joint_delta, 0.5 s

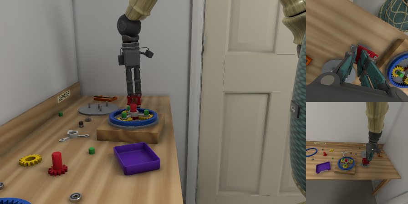R joints 149 -6 -13 111 16 -43 140, 677 -293 93, -5 -2 -100, -34 94 0, 14. Torso joints 494. Camera 392 642 295, 21 -94 -25, -98 -22 0

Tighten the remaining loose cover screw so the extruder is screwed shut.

R517632602497222532071501
